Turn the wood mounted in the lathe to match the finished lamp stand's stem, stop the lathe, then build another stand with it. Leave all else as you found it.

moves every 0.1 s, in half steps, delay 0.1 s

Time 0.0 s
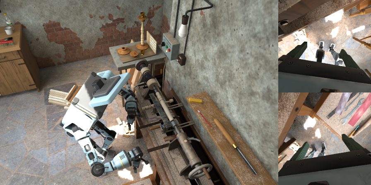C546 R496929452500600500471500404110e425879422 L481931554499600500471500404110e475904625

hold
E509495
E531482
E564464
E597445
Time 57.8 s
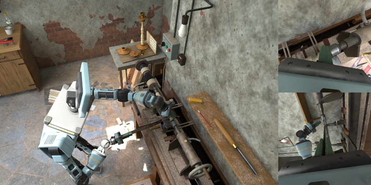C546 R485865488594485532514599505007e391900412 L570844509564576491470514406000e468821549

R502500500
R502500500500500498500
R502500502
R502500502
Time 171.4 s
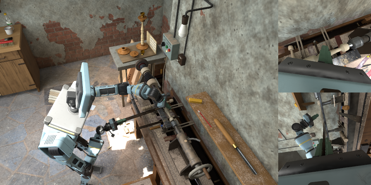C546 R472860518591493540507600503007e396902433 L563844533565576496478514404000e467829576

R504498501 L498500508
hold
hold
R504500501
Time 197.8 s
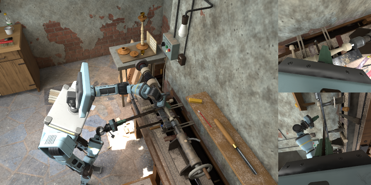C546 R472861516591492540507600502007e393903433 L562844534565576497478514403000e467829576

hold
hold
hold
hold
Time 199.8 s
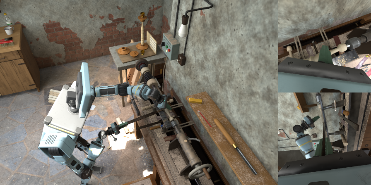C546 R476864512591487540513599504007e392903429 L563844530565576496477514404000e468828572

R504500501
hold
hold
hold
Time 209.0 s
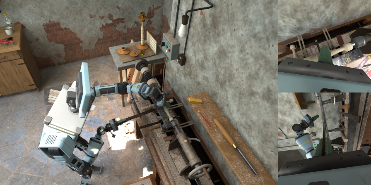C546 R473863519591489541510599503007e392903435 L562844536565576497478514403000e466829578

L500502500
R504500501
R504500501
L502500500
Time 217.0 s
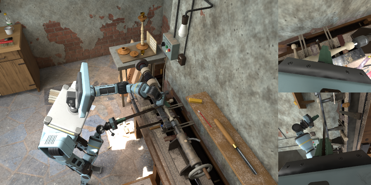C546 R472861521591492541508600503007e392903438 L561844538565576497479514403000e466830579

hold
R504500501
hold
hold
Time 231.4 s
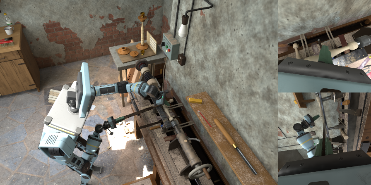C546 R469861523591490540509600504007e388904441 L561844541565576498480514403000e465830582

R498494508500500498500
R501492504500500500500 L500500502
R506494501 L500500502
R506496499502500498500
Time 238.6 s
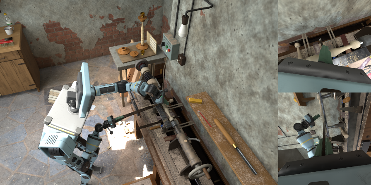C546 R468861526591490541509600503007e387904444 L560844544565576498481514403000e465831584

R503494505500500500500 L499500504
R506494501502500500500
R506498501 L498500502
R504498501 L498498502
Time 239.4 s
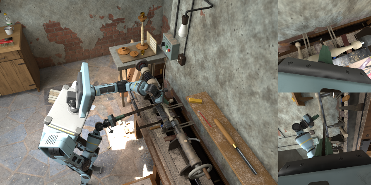C546 R468860528591493541507600503007e389904445 L559844545565576499482514403000e464831585

L498498502
L498498502
L500500502
hold
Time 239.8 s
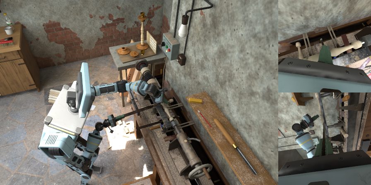C546 R469861528591492541507600503007e389904445 L559844546565576499482514403000e464831585

L500500502
R502498500
hold
hold
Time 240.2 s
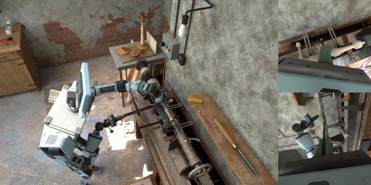C546 R469861528591492541507600503007e389904445 L559844546565576499482514403000e464831586

hold
hold
hold
hold
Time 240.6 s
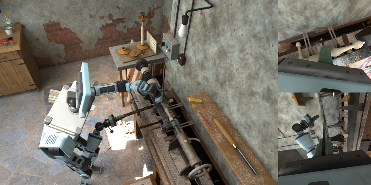C546 R469861528591492541507600503007e390903445 L559844546565576499482514403000e464831586

hold
hold
hold
hold
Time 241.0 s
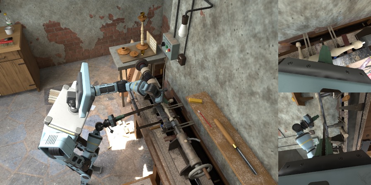C546 R469861528591492541507600503007e389904445 L559844546565576499482514403000e464831586

hold
R500498500
hold
hold
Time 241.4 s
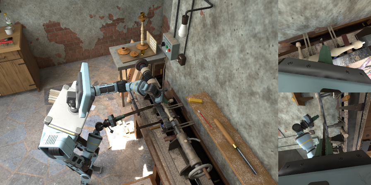C546 R469861528591492541507600503007e389904445 L559844546565576499482514403000e464831586

hold
hold
hold
hold
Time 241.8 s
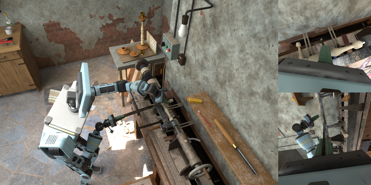C546 R469861528591492541507600503007e389904445 L559844546565576499482514403000e464831586

hold
hold
hold
hold
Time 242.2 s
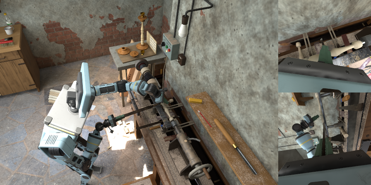C546 R469861528591492541507600503007e389904445 L559844546565576499482514403000e464831586

hold
hold
hold
hold
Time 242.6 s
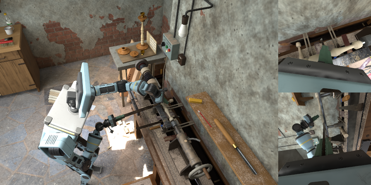C546 R469861528591492541507600503007e389904445 L559844546565576499482514403000e464831586

R497498497501500496500
R491498496 L500500502
R490494498501500494500
R491492504502500492500 L497500503
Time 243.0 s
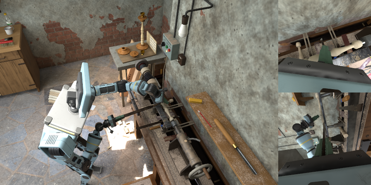C546 R468861527591492541508600503007e388904444 L559844546565576499482514403000e464831586

R493494511
R494496515 L499500504
R498494510502500498500
R501492504500500500500
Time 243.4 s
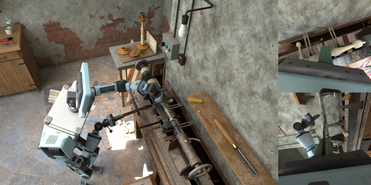C546 R466861530591491541509600503007e387904447 L559844547565576499482514403000e464831586

R506494501500500500500 L498500502
R506496501 L497500503
R504498501 L499500504500498500500
R502498500 L499500504
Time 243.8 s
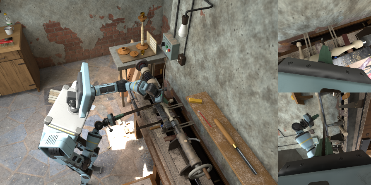C546 R467860530591493541507600503007e388903447 L559844547565576499482514403000e464831587

hold
L500500502
R502498500 L500500502
L499498504
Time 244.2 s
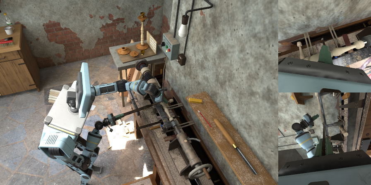C546 R468860530591493541507600503007e388903447 L558844548565576499482514403000e463831587

hold
R500498498 L498500502
L498500502
R500498500
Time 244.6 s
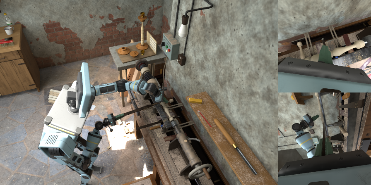C546 R468861530591492541507600503007e388903447 L558844548565576500482514403000e463832588

hold
R500498500
L500500500
hold
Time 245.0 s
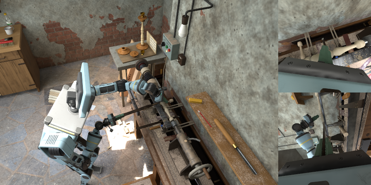C546 R468861530591492541507600503007e388903447 L558844548565576499482514403000e463832588

R502498500
hold
hold
hold
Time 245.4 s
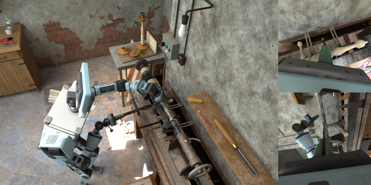C546 R468861530591492541507600503007e388903447 L558844549565576499482514403000e463832588

hold
hold
R500498500
R500500500
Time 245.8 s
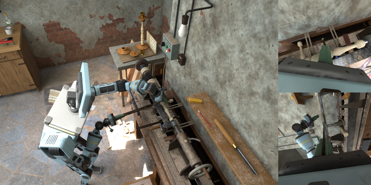C546 R468861530591492541507600503007e388903447 L558844549565576499482514403000e463832588

hold
hold
hold
hold
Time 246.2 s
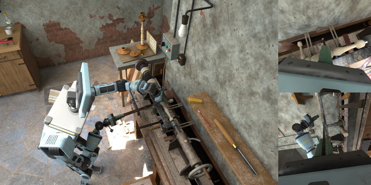C546 R468861530591492541508600503007e388904447 L558844548565576499482514403000e463832588

hold
hold
hold
hold
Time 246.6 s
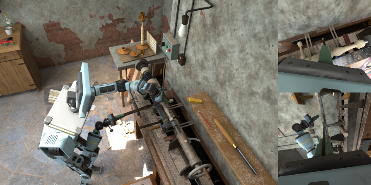C546 R468861530591492541508600503007e388904447 L558844548565576499482514403000e463832588

hold
hold
hold
hold
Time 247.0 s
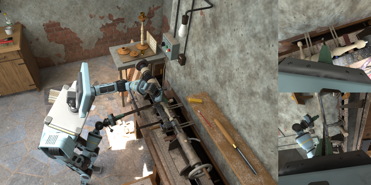C546 R468861530591492541508600503007e388904447 L558844548565576499482514403000e463832588

R495496497
R489494495
Re501500496
R496496499
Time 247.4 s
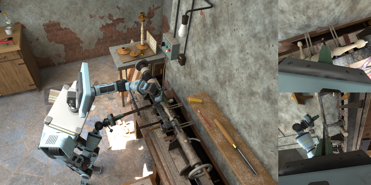C546 R467861530591492541507600503007e388904447 L558844548565576499482514403000e463832588

hold
hold
hold
hold
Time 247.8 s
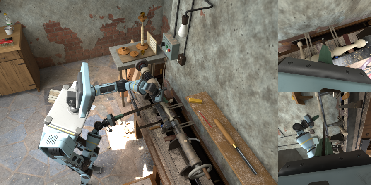C546 R467861530591492541507600503007e388904447 L558844549565576499482514403000e463832588

L498498502
R494496499501500496500 L495492503497496495500
R488494497501500494500 L493482505496494489500
R479492493504500493500 L490470508494490480500
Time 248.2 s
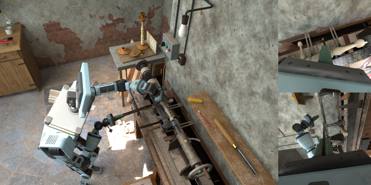C546 R466861529591492541507600502007e387904446 L558843549566575500485513402000e462832590

R475488484504502493500 L485460511491486475500
R484486463502502492500e491506469 L483456511490484473500
R499484440e504504448 L483456511490484471500
R516486420503500495500e510502428 L485456511490484471500
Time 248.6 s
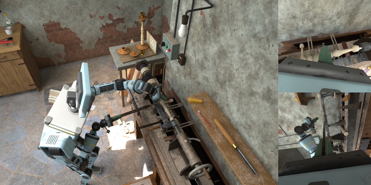C546 R462859524591490541510599503007e385905440 L554834551579561503497509400000e459835596

R527490408e511498418 L485458513492484473500
R533492403e510494412 L484456523494486474500
R533496403e504488411 L486456536494488474500
R530496404e500484412 L491458557497490477500
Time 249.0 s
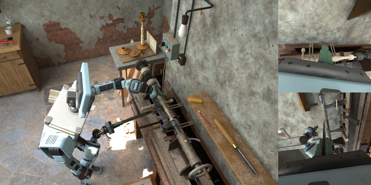C546 R468858504591490541510599504007e388904420 L551825555589544509509502400000e455836602

R530496404501502494500e495480413 L497458577503492480500
R532496407e491476414 L500460588504492481500e464490551
R532498405503502495500e486470417 L497458592504494481500
R532498405503502495500e481468420 L497460592504494481500
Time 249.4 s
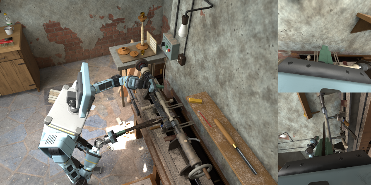C546 R474858483591489541510599504007e388897399 L551816572594529516516501401000e448834612

R530498404e478466427 L498460590504494481500
R530498404501504494500e474466433 L497460592504494481500
R530504406e468468443 L497458592504494481500
R525520419e459484466 L497460592504494482500
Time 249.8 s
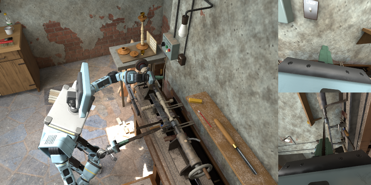C546 R481859462591487540512599504007e383888383 L550807592597515520520502402000e439833621

R517540436500500498500e448506492 L498460590504494481500
R507568463500502502500e444526520 L496460589504494481500
R499584485499502504500e448534537 L495458591504494481500
R500594500499500504500e457538545 L495460591504494481500
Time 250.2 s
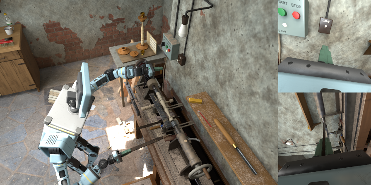C546 R484871450591490540510599503007e372891383 L550798612597500525525502403000e432831626

R507594506499500504500e471536547 L495462591504492481500
R528574513499502504500e502530546 L496460589504492481500
R550550522499502504500e535522543 L499460586504494482500
R574522527e564516541 L511468570503496486500
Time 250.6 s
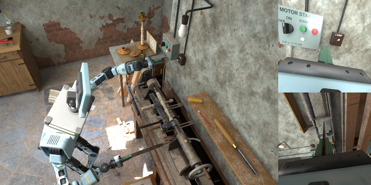C546 R488889452592495540504600501007e374895390 L549789632594485530530501405000e429830629

R587504532502500498500e578512545 L523476550502498490500
R593494534e583506550 L536484531
R593492534501502496500e582500554 L545488521
R592492536500502498500e581496560 L546490515
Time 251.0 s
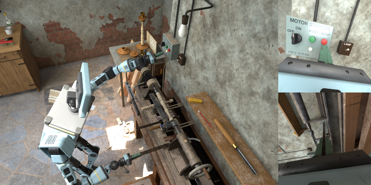C546 R507892459592498540502600501007e393895398 L555784642593479530531500405000e436829624

R592494536e578492563 L542490514
R593494534e573490568 L530492511
R585496532503502497500e565488572 L521494507
R564502525e546492566 L513496505
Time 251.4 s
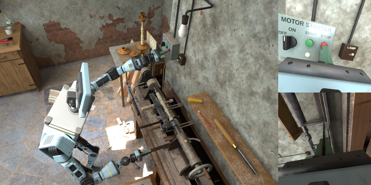C546 R528892466592499539501600501007e410891410 L564782644593479531531500405000e443825618

R541510518e523498559 L510496502
R519516508500500498500e504508544 L509496504
R505516503e492510533 L509496504
R498508500e488512526
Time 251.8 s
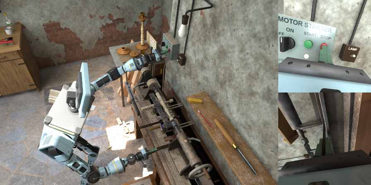C546 R535896470592500538500600500007e414890417 L565782645593480531531500405000e445824617

R497502503500498498528e489512520
Re493506511 L502498500
R500500500 L498498500
L492500498
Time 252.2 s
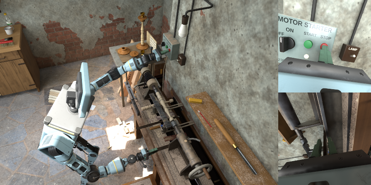C546 R535896470592499539501600500034e413891419 L565782645593480531531500405000e444824617

L483504494
L467508490
R498500500 L454508485
R492500498 L454508485
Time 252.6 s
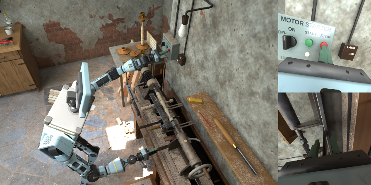C546 R535897470592499539501600500035e413891419 L560783643593479531531500405000e438828623

R483500494 L464508488
R471502485e472514477 L481504492
R457500480e462518469 L495500497
R444500475
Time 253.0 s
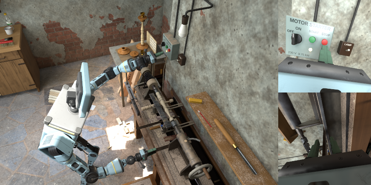C546 R531897468592499539500600500035e408894414 L553784641593479531531500405000e433830626

R436500473500500500500
R434500475
R436500475
R442498474
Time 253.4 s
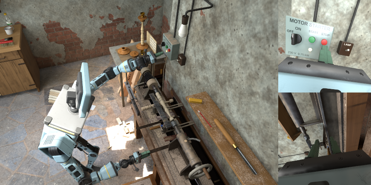C546 R516897462592500539500600500035e395897405 L553784641593479531531500405000e433830626

R452500479
R466500486
R479500491
R491500496
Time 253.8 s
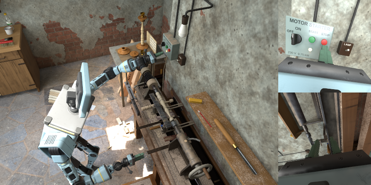C546 R507897458592500539500600500035e388898401 L553784641593479531531500405000e433830626

hold
hold
hold
hold
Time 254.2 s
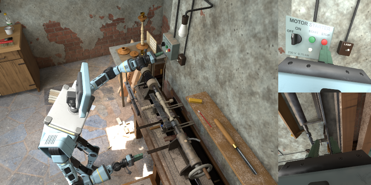C546 R506897458592500539500600500035e387898401 L553784641593479531531500405000e433830626

hold
R502502498
hold
R500500500
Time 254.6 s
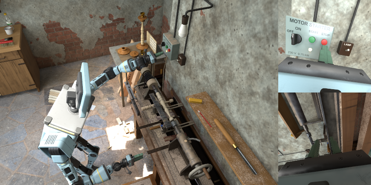C546 R507897457592500539500600500035e387898401 L553784641593479531531500405000e433830626

hold
hold
hold
hold
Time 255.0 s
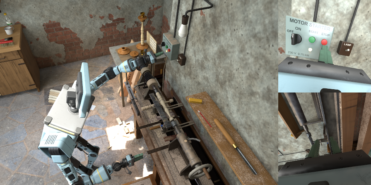C546 R507897458592500539500600500035e387898401 L553784641593479531531500405000e433830626

hold
hold
R503490495498502500465 L505500489498500502540
R505476487496506499500 L508502473495504503540
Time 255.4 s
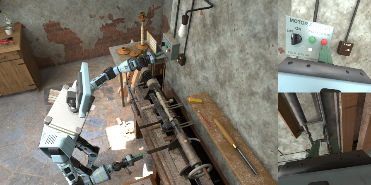C546 R507897457592500539500600500032e387898400 L553784641593479531532500405000e434830626

R509456478492510500500e518478467 L516502450495508505540
R510438467486514499500e528466451 L520502431492512508533
R507420461481516502500 L525502409491514512500
R497412458478518505500 L524504397491518514500
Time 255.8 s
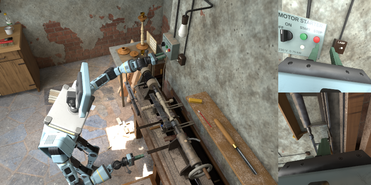C546 R508886452595502531500600492000e393891391 L557785629596486525525497403048e438829622

R482414461473516508500 L519502391493520515500
R470426469469512511500 L512502392494518515500e526486477
R470442470466508513500 L507502391496520516500e523484479
R475460467466504515500 L503502390498520516500e524484477
